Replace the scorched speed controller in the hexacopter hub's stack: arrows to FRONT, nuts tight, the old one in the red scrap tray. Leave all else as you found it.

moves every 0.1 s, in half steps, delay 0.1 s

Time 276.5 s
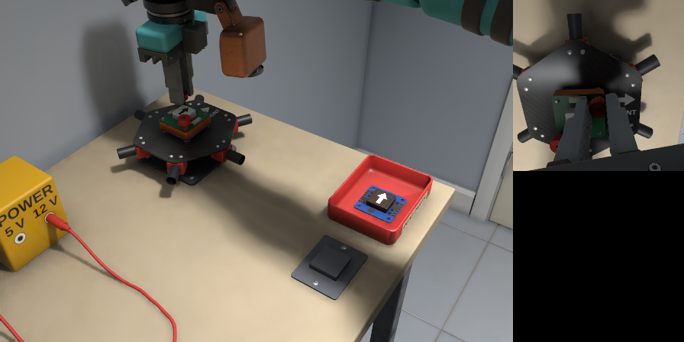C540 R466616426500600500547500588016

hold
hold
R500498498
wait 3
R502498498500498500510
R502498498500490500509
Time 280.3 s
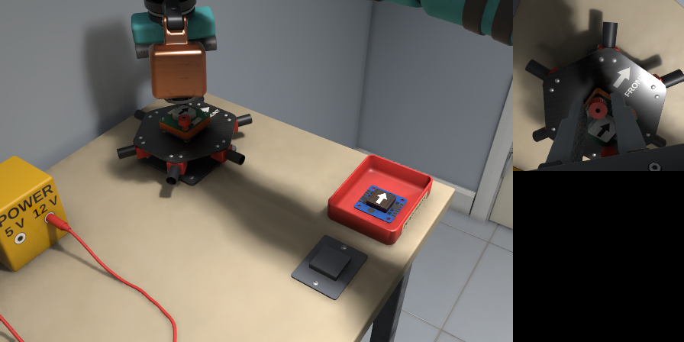C540 R466616426500600500593500538025

hold
R500498498500492500475
hold
hold
hold
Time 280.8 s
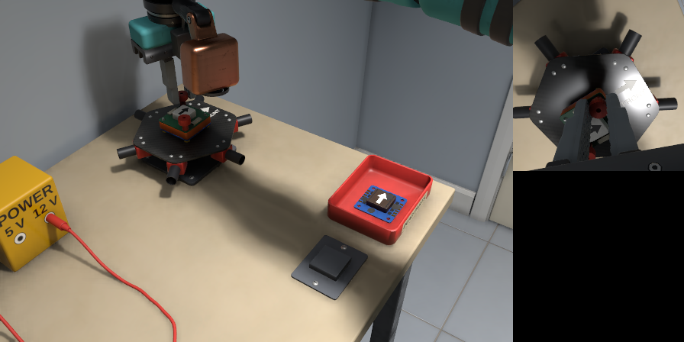C540 R466616426500600500584500555016

R502496498500500500500
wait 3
R502496498500546500500
R502496498500592500500
R502496498500632500500
R502496498500650500500
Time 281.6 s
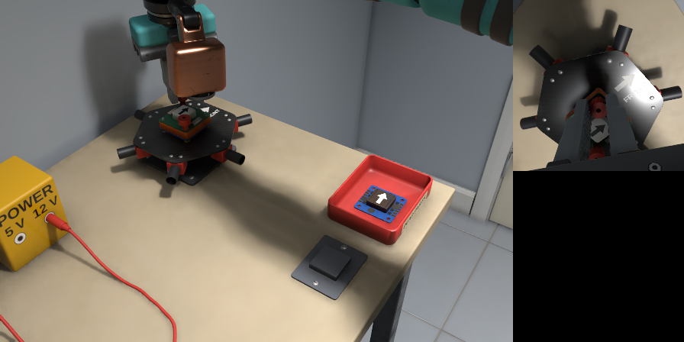C540 R466616426500600500597500523016

R502496498500656500500
R502496498500656500500
R502496498500656500500
R502496498500656500500
R502496498500658500500
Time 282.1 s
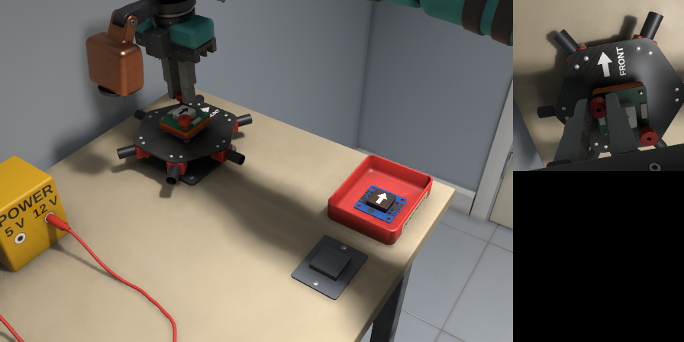C540 R466616426500600500570500429016

R502496498500658500500
R500496498500658500500
R500496498500656500500
R500496500500656500500
R502496500500656500500
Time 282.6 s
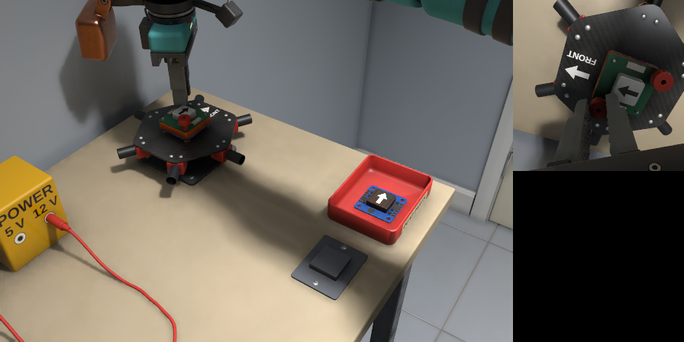C540 R466616426499600500474500403016

R502496500500658500500
R502496500500658500500
R502496500500658498500
R502496500500656498500
R502496500500656498500
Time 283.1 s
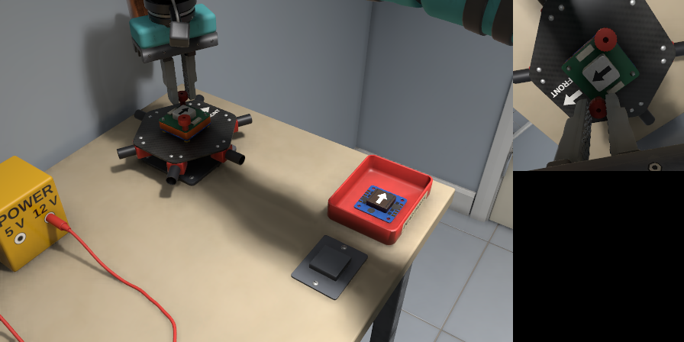C540 R466616426500600500404500474016

R502496500500656498500
R502496500502658498500
R502496500500658498500
R502496498500658500500
R500496498500656500500
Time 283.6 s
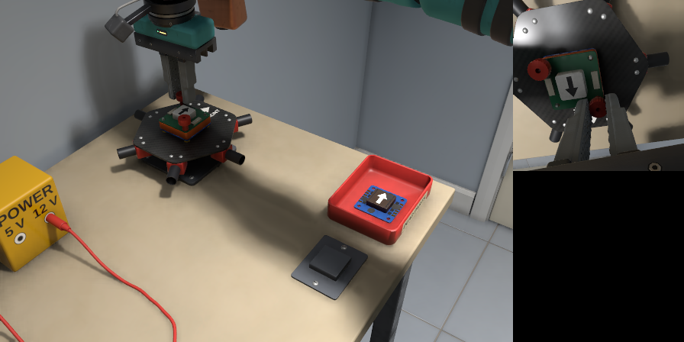C540 R466616426500600500428500570016

R500496498500656500500
R500496498500656498500
R500496498500656500500
R500496500500650500500
R500496500500612500500
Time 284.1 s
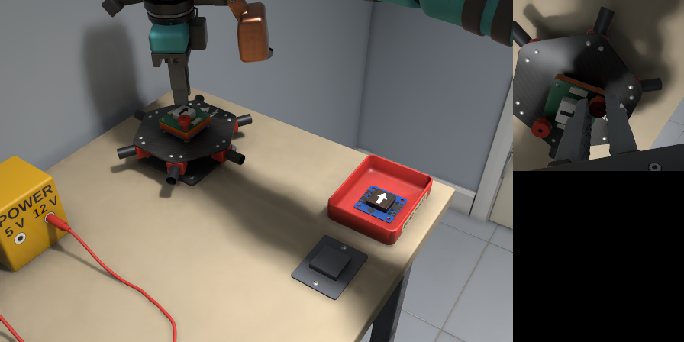C540 R466616426500600500523500597016

hold
hold
hold
hold
hold
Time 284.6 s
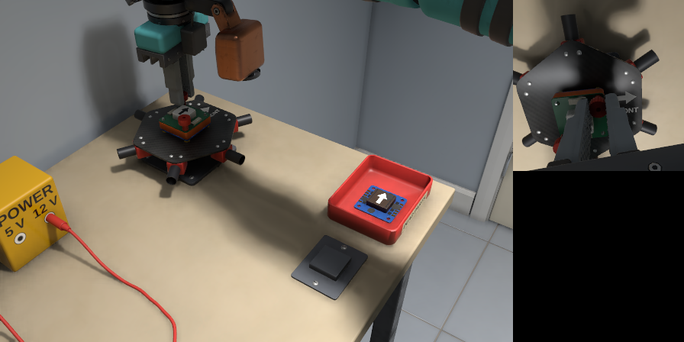C540 R466616426501600500550500587016

R500498498500500500500
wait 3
R500496500500496500510
R500496500500488500509
R502496500500450500500
R502496498500406502500
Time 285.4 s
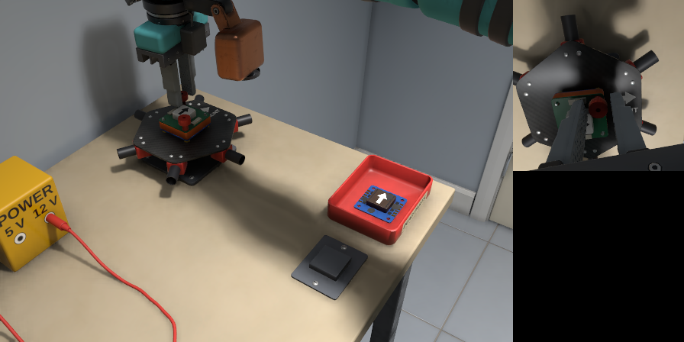C540 R466616426501600500547500588025

R502496498500370502500
R500496498500352500500
R500496498500346500500
R500498498500344500500
R500498498500344500500
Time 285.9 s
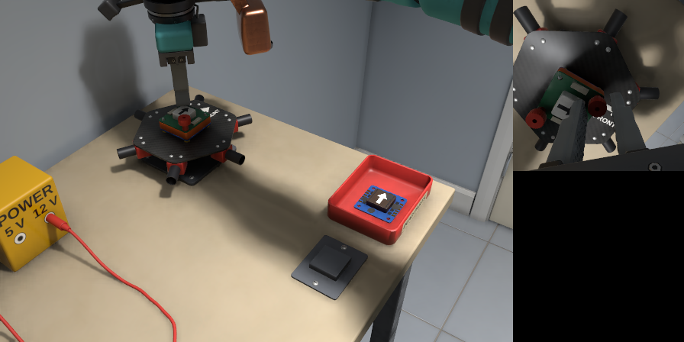C540 R466616426500600500465500594025

R500498498502344500500
R500498498502344500500
R500496498500344502500
R502496498500344500500
R502496498500344500500
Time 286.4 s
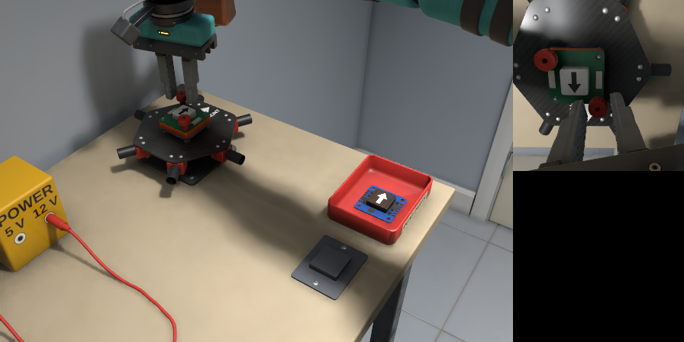C540 R466616426500600500402500518025

R502498498500344500500
R500498498500344502500
R500498498500344502500
R500496498500344502500
R502496498500344500500
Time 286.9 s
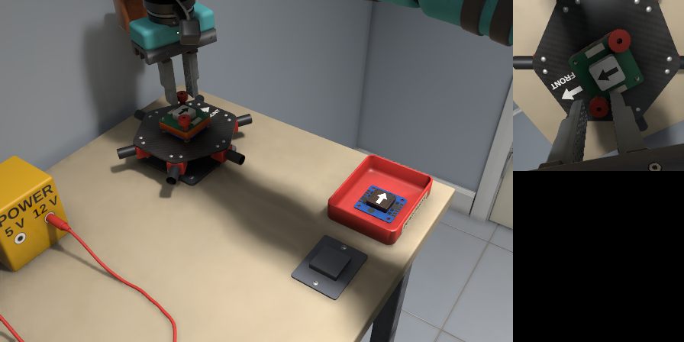C540 R466616426500600500434500425025

R502496498500344500500
R502498498500342500500
R500498498500342500500
R500498498500344500500
R500496498500344500500
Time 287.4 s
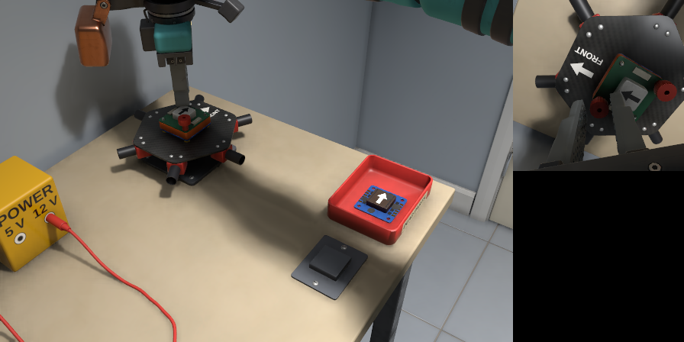C540 R466616426500600500531500405025

R500496498498344500500
R502496498498344500500
R502498498498344500500
R502498498500344500500
R500498498500344500500
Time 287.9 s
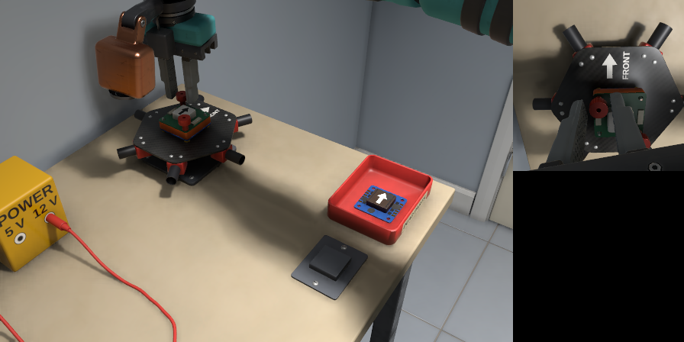C540 R466616426500600499598500478025

R500496498500350500500
R500496498500390500500
R500498498500434500500
hold
R500498498500492500475
